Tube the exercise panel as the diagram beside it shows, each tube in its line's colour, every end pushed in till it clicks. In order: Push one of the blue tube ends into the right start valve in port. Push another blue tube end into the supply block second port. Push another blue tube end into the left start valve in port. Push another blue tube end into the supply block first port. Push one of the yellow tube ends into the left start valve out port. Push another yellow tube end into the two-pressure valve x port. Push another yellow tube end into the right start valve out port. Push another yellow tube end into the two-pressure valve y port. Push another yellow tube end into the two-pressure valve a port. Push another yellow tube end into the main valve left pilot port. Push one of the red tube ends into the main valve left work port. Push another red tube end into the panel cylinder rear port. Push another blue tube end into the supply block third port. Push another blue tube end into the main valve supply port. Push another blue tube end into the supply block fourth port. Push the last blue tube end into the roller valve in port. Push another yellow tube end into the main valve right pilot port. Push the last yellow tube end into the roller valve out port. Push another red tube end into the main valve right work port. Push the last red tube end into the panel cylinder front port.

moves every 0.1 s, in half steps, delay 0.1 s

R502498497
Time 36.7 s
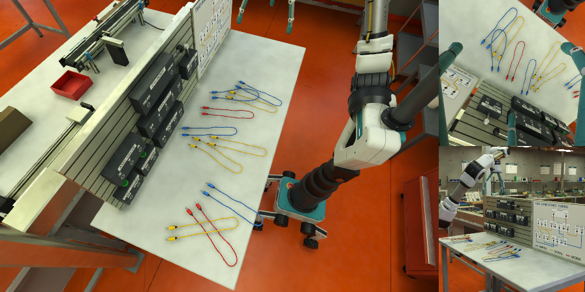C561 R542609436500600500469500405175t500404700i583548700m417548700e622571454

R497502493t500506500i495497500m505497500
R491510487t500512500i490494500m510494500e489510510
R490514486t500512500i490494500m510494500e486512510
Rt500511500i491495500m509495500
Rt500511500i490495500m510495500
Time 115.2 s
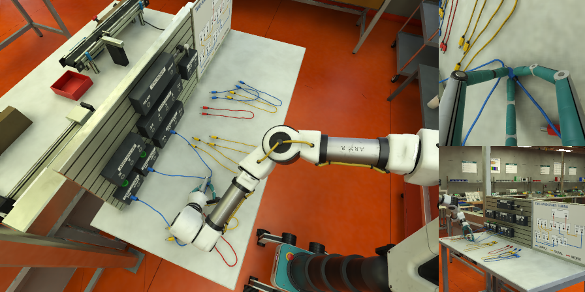C561 R490723328520569569480572434010t500488699i510504697m490504697e545631323

Rt500498500i480491491m520491491
Rt500497500
Rt500497500
Rt500501500i481496493m519496493
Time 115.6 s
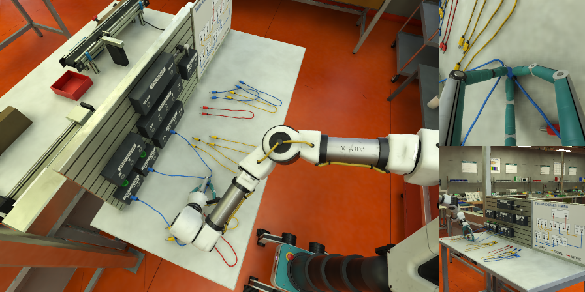C561 R490723328520569569480572434011t500484700i510501696m490501697e545631323

Rt500505500
Rt500509499
Rt500511498
hold
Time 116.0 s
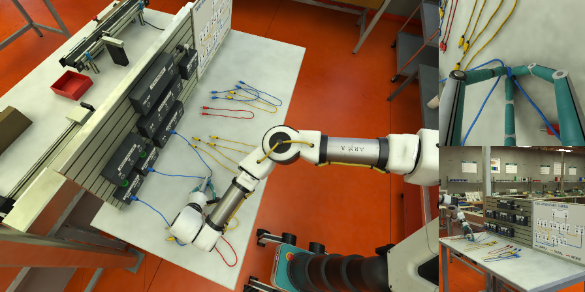C561 R490723328520569569480572434010t500485700i510501696m490501697e545631323

Rt500502498
Rm519494492
Rt500502497
Rt500504497
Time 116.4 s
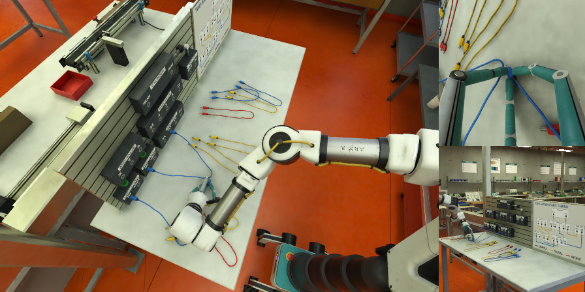C561 R490723328520569569480572434010t500486699i510502697m490501697e545631323

Rt500505498
Rt500506500m519495493
R500488496500502500500
R499472494500506500500
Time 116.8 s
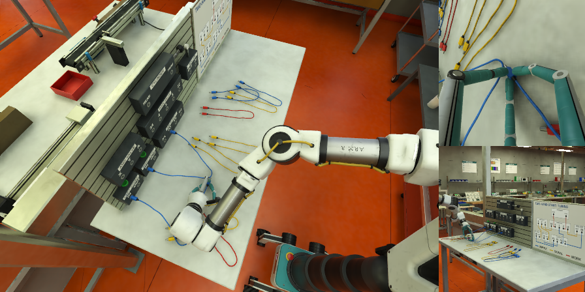C561 R490723328520569569480572434010t500487698i510502697m490501697e545631323

R496446488500504500500t500500501
R492418483500494500500t500499501e485440512
R489388476500482500500e480400520
R487360473500472500500t500501500e479366525
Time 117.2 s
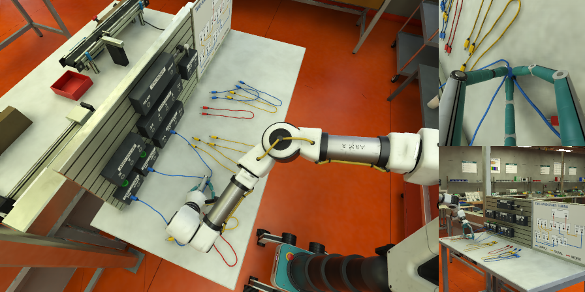C561 R489716327521569569479572434010t500486700i510502697m490501697e544627324

R486342474500466500500t500502499e487354527
R484334480501464498500t500504498e497346524
R482332491501466498500e508354524
R479332499501468498500e519364526
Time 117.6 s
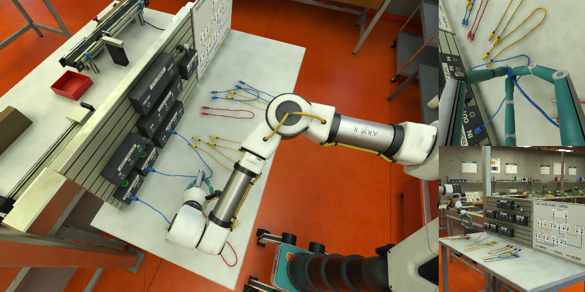C561 R485691323507570572492572431010t500486700i510502697m490501697e542603329

R473342521501466498500e532366532
R466360554500462500500e546380551
R461402591500460500500e558422577
R457450624500460500500e564474600
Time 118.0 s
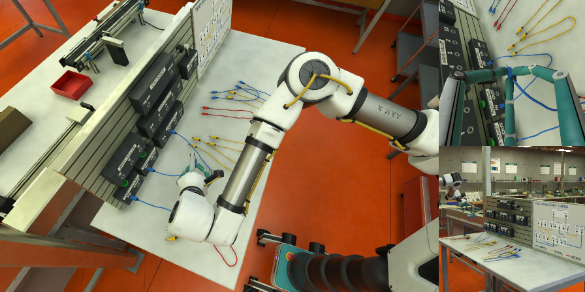C561 R480664326492569572506572431010t500486699i510502697m490501697e547580334

R455504637501456498500e568512609
R458546630500448500500
R469580601500440500500e572562607
R479604570502434501500e578596609
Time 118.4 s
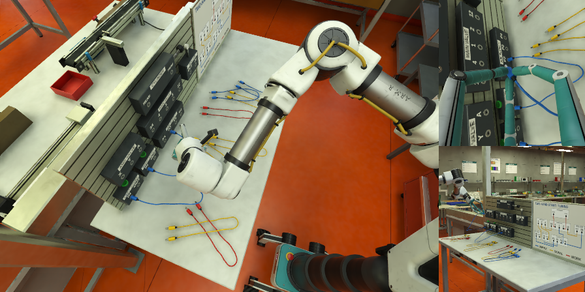C561 R471661348475570567524572435010t500486699i510502697m490501697e558578351

R489620547502432501500e580614601
R491626537501430503500e585620590
R490626534499432502500e586606574
R484628537499430502500e581598559
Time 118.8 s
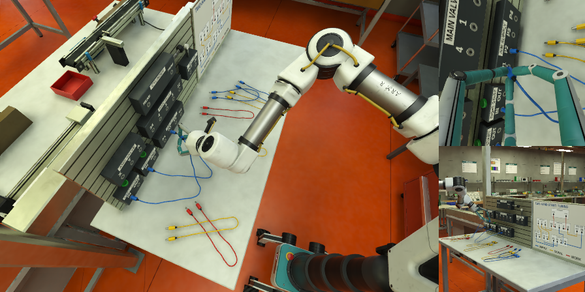C561 R466680358452570553547572449010t500486699i510502697m490501697e571594368

R473614539501436503500
R460594541501448503500
R454564532499464502500
R453534522499480502500
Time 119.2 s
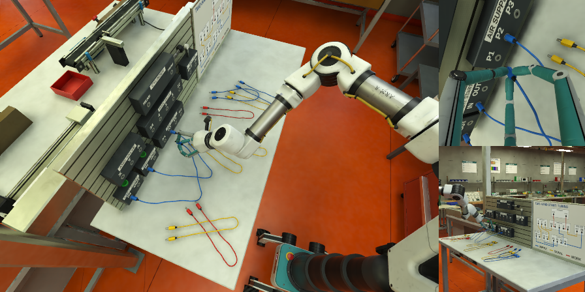C561 R461700364436569533562572469010t500486699i510502697m490501697e581607375

R465512511
R481500504
hold
hold
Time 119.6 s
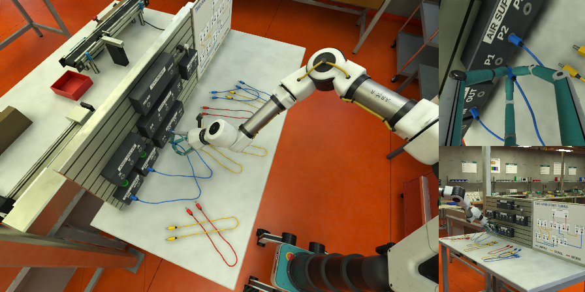C561 R454705368433569527564572474010t500486699i510502697m490501697e579610373

hold
R497498505501478503500
R492496512501460506500
R489498517501460506500
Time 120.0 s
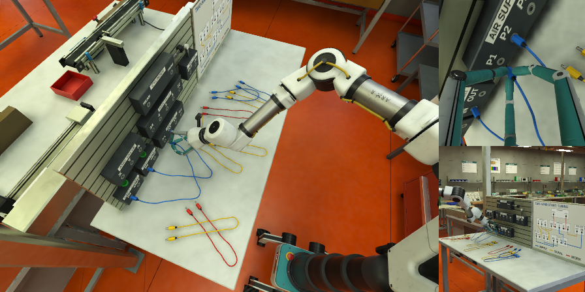C561 R453704368431569523565573478010t500486699i510502697m490501697e580610373

R487496513502476504500
R488496504
hold
hold
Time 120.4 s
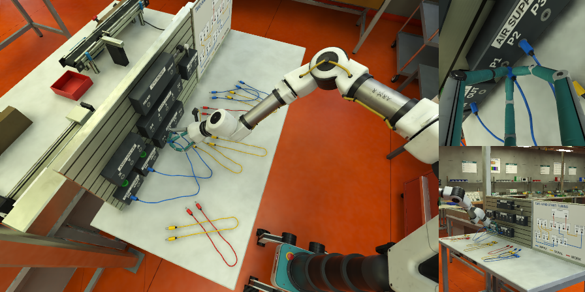C561 R451704370427567513566574488010t500486699i510502697m490501697e582611375

hold
hold
R496496500
R493494500
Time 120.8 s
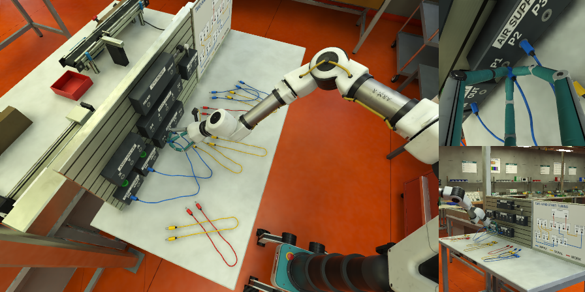C561 R451704369427567513566574488010t500487699i510502697m490501697e582611375

R489494502
R486494503
R486496503
hold
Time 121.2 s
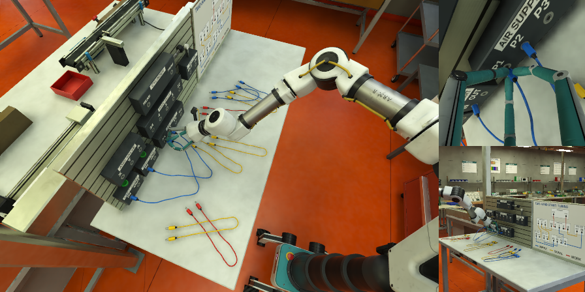C561 R450704370427567513566574488008t500488699i509503696m490500697e581611375

Rt500497502
Rt500496502i483492493m519499494
Rt500496502i483491493m519500494
Rt500500499m518501495
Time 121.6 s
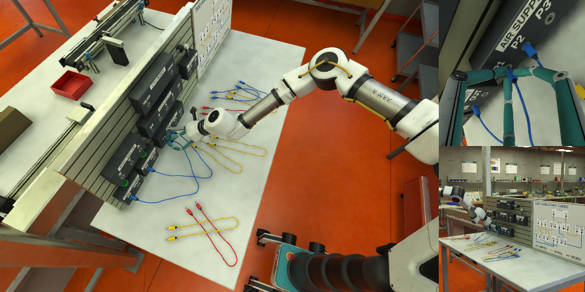C561 R450704370427567513566574488010t500485700i508504696m490498696e581610374

R497498498t500502499
R500498496i483491493m518502495
R506500494
R510500492
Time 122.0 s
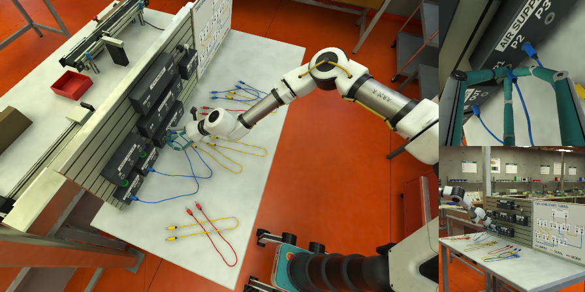C561 R450704370427567513566574488009t500487700i509503696m490498696e581610374

R510500492
hold
hold
hold
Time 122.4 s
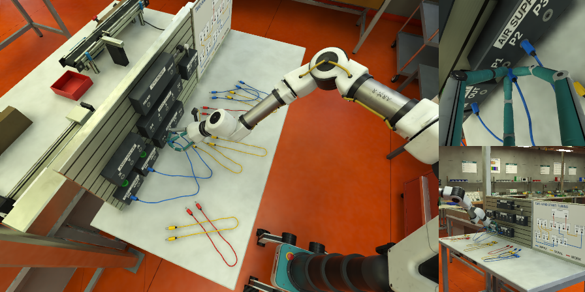C561 R451704369427567513566574488010t500486700i509503697m490497697e582611375

hold
R508502495504500509500
R510506495505502518500
R507508497505502518500
R494500501504500512500
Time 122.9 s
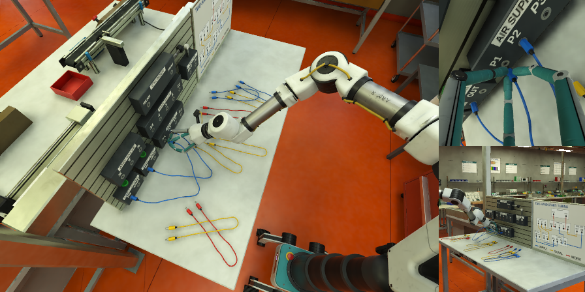C561 R451705369424563515562578489010t500486700i509503697m490497697e585615376

R491496504
hold
hold
hold
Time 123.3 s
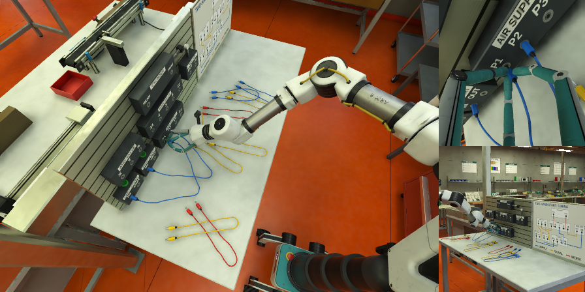C561 R450705370422560516559580490010t500486700i509503697m490497697e586619376

hold
hold
R497494498
R491494499
R487494501
